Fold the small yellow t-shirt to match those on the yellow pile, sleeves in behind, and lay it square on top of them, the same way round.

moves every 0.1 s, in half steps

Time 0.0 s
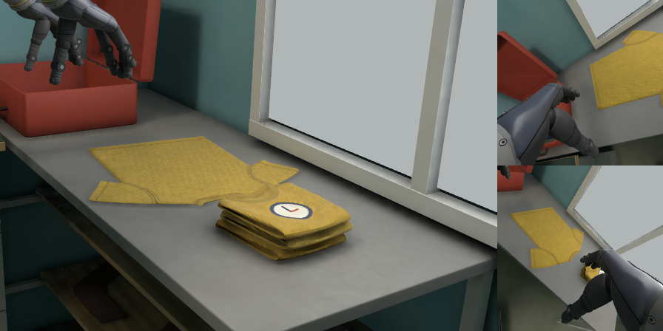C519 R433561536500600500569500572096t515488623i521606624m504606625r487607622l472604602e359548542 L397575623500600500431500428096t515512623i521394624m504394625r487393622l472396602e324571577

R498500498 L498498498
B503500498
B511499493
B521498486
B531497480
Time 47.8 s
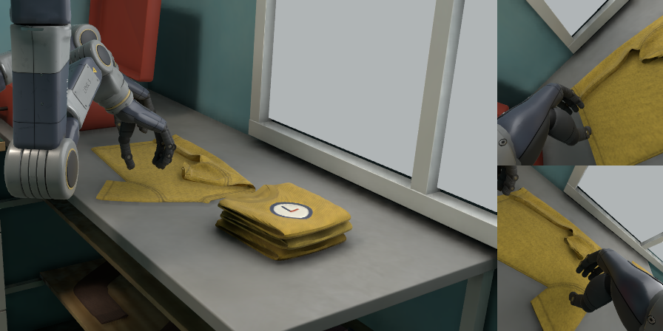C519 R449615588500600500587500549038t515521624i521574625m504574625r487573622l472575609e424589499 L434616650500600500413500451036t515479625i521428625m504428626r488427622l473425609e356588589

R484500489t500504500i500498500m500499500 L483500491t500498500i500502500m500502500
R478500488t500499500i500498500m500497500 L480500488m500501500l500501500
R476502486t500502500i500499500m500499500 L476500488
R474504485t500506499i500497500m500499500 L472502487
R470504485t500500501i500501500e519496487 L470504485
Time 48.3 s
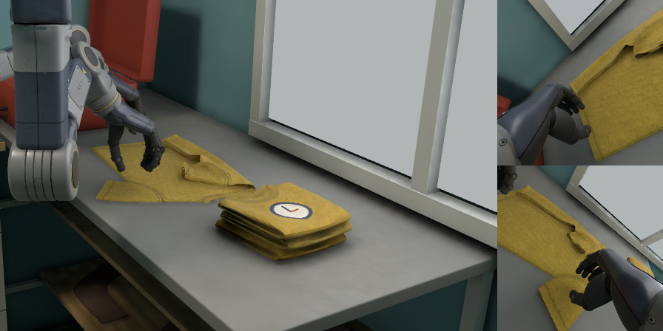C519 R444616584500600501587500549033t515525624i521572625m504573625r487571622l472574609e426588496 L428617647500600500413500451032t515477625i521430625m504430625r488429622l473428609e352586584

R471506483t500503500i500498500m500498500 L470504485
R473506483t500496500 L470504485
R473508483t500497500i500499500 L470506487
R472512485t500497500 L470508487
R472516487 L472512485
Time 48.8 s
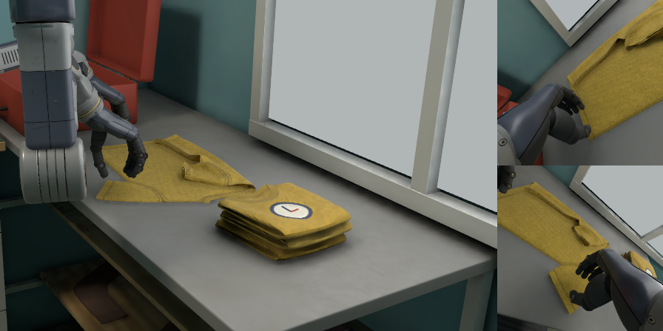C519 R436618580500600501587500549032t515523624i521571625m504571625r487571622l472574609e430587492 L421619643500600500413500451032t515477625i521430625m504430625r488429622l473428609e345582577

R476520488 L474516487
R484522489 L481520491
R491522494 L491522494
R496520497 L496520497
R498518498 L498518498
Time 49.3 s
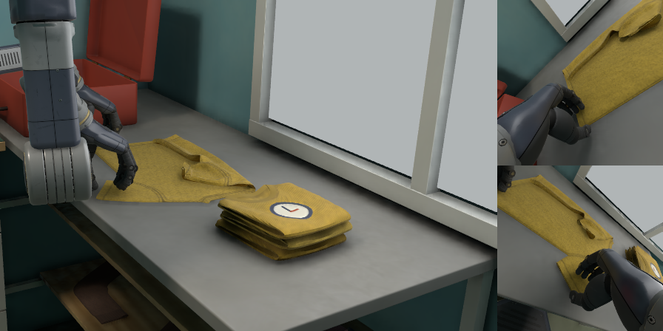C519 R432623578500600500587500549033t515523624i521571625m504571625r487571622l472574609e432586490 L417623641500600500413500451032t515477625i521430625m504430625r488429622l473428609e341580574

R498514500 L498514498
R500508500 L500508498
hold
L498504500
R498502500m500501501 Li501500500
Ri500501501
hold
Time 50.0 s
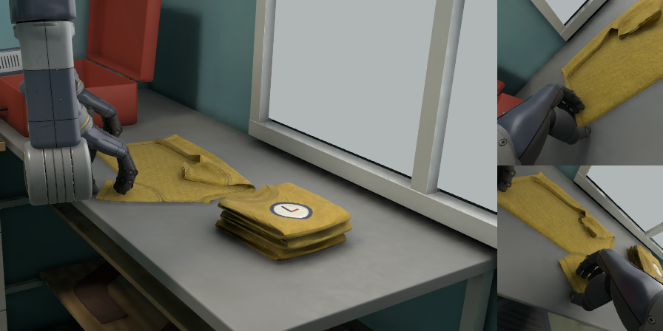C519 R432626578500600501587499549032t515523624i521570625m504570625r487571622l472574609e432586490 L417625642501600501413501451031t515477625i521431625m504430625r488429622l473428609e341579574

Rt500502500i500498500m500498500r500498500l500497500 L498504498t500499499i500499500r500503500l500503500
R502504500t500504500i500499500m500499500r500494500l500494500 L500506498t500494499i500502500m500501500r500506500l500506500
R504506501t500502500i500496500m500497500r500497500l500497500 L502506500t500496500m500503500r500503500l500503500
R504504501t500501500i500499500m500499500r500495500l500495500 L502506500t500498500i500500501m499500500r500503500l500503500
R504504501t500505499i500497500m500499500r500496500l500496500 L502506500t500495499i500502500m500501500r500503500l500502500
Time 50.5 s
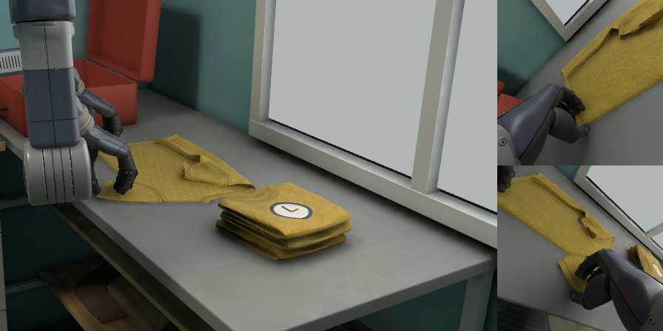C519 R433626578500600501587499549026t515526624i521567625m504567625r487566622l472568609e432586490 L417626642501600501413501451025t515473624i521433625m504433625r488434622l473432609e341580574

Rt501510498i500495499m500498500 L502506500t500497500i500503500m500504500
R504504503t501510498 L502506500t500499500i500499500m500500501l500502500
R504504503t501508498i500495499m500498500r500498500l500498500 L502506500t500496499i500502500m500501500r500502500l500502500
R504504501t500505499m500498500r500498500l500497500 L502506500t501491498i500504500m500501500r500502500l500503500
R504504501i500497500r500498500 L502504500t501490498i500504500
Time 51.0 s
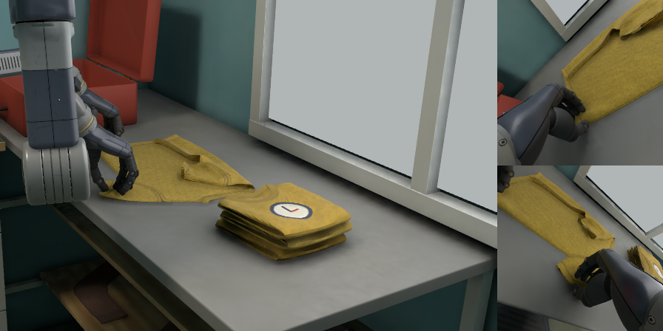C519 R434626579500600501587499549010t516537622i521561624m504563624r487562622l472564609e432586490 L418626642501600501413501451013t516465623i521438624m504436624r488438622l472436609e342580575

R504502501t500502500m500499500r500498500 L502504500m500501500r500502500
R504502501t500502500i500498500m500499500r500498500l501498500 L502504500t500495499i500503499m500502500r500502500l500502500
R504502501t500502500i500498500r500498500 L502504500i500503499r500503500l500503500
R504502501t500502500i500498500m500498501r500498500l500498500 L502504500t500497499m500502500
R504502501t500502500r500498500l500498500 L502504502t500498499
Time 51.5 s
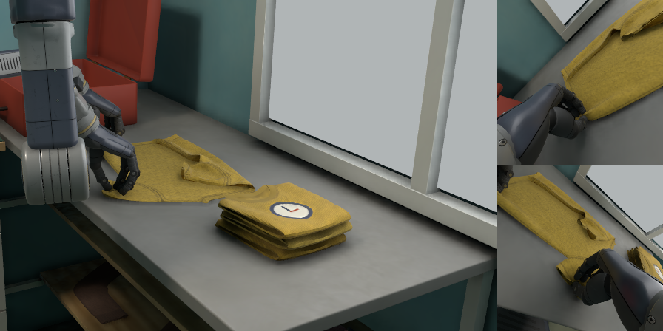C519 R435626579500600501587500549005t516539622i521558624m504561624r487559622l473561609e431587490 L419626643501600501413501451004t516459622i521442624m504439624r488441622l472439609e343581576

Rt500503499i500499500m500498500r500498500l500498500 L502504500i500501500r500501500l500501500
Ri500499500r500498500l500498500 Lt500498500
Rt500503499i500498500m500499500r500498500l500498500
R500502500 Lm500500501r500501500
Lt500498499i500501500l500501500
Rm500499501r500499500l500499500 Lt500497499r500501500
Li500502500r500501500
Rt500503500i500498500m500499500r500499500l500499500 Ll500501500
Rm500499500r500499500l500499500 Lm500501500
Lr500501500
Rt500504499i500497499m500498500r500498500l500498500
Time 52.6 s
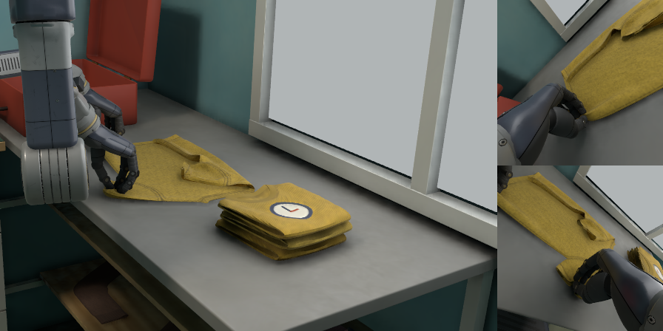C519 R435626580500600501587500549000t516542622i521555624m504556624r487554622l472556609e431587490 L420626643501600501413501451001t516459622i521443624m504442624r488444622l472442609e343581576

Li500502500
hold
R500500498t500504499r500499500 L498502500t500496499l500501500
R500498498m500499500l500499500 Lr500501500
R502492500t500504499i499496499 L498500500
R504484503m500499500r500499500 L498498500498500502500i500502499m500501500
R506478503498500502500t500504499m500499500 L500496500i500503499l501501500
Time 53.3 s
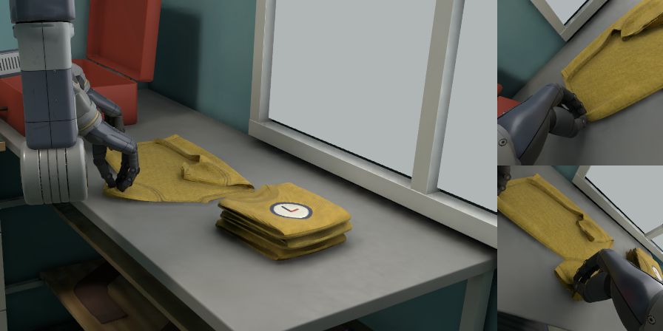C519 R436624580500600500587500549000t516543622i521555624m504555624r487553622l472554609e431587491 L420625643500600500413500452000t516458622i521443624m504442624r488445622l472443609e344582576

R508476503t500505499m500499500l501499500 L500494500500500502500
R509474506500500502500i500497499m500498500r500499500 L502490500499500504500t500496499
R513472506500500502500t501504498i500496499 L504490501
R517470509t501505498r500498500l500499500 L504490501500500502500r500501500
R520470512500500502500i500495499m500498499l500499500 L504490501
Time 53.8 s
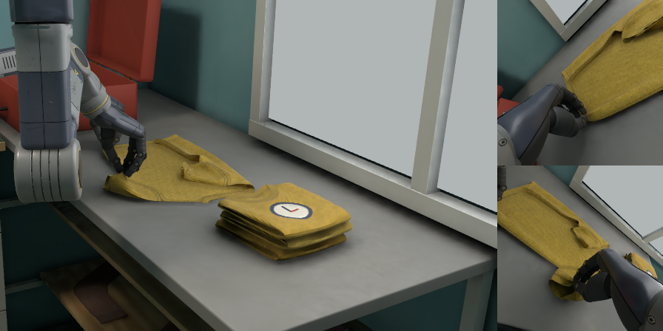C519 R440616582498600499587502549000t515544622i521554625m504554625r487551622l473553609e428588494 L420623643497600499413497451000t516458622i521443624m504443624r488446622l473444609e345583578

R524474512497500504500 L506490503498500502500t500496498
R528476515 L508490503497500504500
R532478516500500502500l500499500 L507492505
R534482516500500502500 L509492504500500502500
R534486516500500502500 L509494504499500504500t500496499
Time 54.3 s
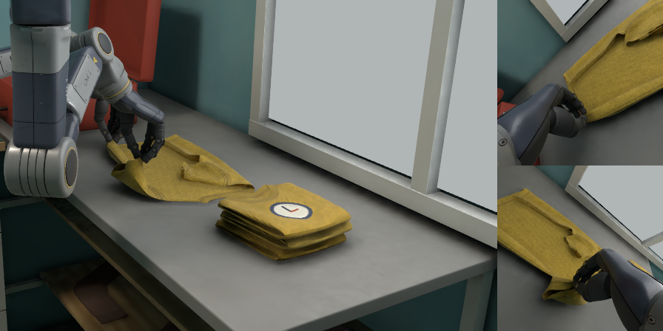C519 R448610587495600498587505549000t515544622i521553625m504554624r487550622l473552609e423589502 L423621645495600497413494451000t516457622i521443624m504443624r488446622l473444609e348585581

R533490518498500502500 L509498504497500504500
R533492518498500502500 L507498505
R533494518500500502500 L507498505500500502500
R530498515500500502500 L508500503500500502500
R526502513500500502500 L508500501500500502500
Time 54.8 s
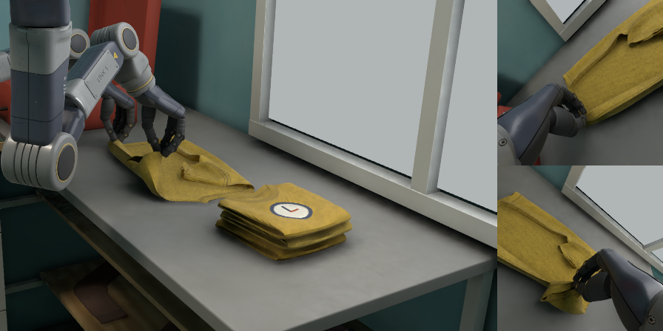C519 R457609592493600496587509549000t515544622i521553625m504554624r487550622l473552609e420590512 L425621646493600496413492452000t516457622i521443624m504443624r488446622l473444609e352586585

R525504510 L508498503500500502500
R523506510 L506498503
R519506509500500502500 L504500501498500502500
R513506506 L504500501
R509504504 L504498501
